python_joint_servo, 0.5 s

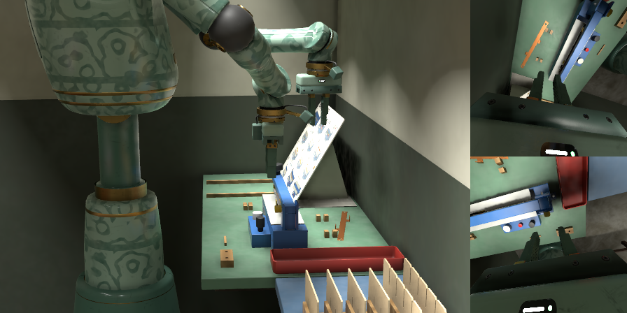R joints 53 14 -100 75 -144 78 -130, 365 -58 1028, -1 -1 -100, -1 -100 1, 38. L joints 41 3 -35 57 61 -113 -18, 506 125 1117, -1 1 -100, -99 -14 1, 20. Torso joints 680. Base. Camera 209 -1718 1425, 4 98 -21, 100 -5 -1
right.servo_j([0.929, 0.247, -1.749, 1.315, -2.514, 1.354, -2.261])
right.gripper.move(0.038)
left.servo_j([0.721, 0.054, -0.610, 1.001, 1.067, -1.976, -0.313])
left.gripper.move(0.020)
torso.move(0.680)
base.move(0.000, 0.000, 0.000)

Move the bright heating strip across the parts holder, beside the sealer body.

right.servo_j([0.848, 0.189, -1.738, 1.147, -2.512, 1.249, -2.298])
left.servo_j([0.837, 0.013, -0.680, 0.797, 1.067, -1.835, -0.761])
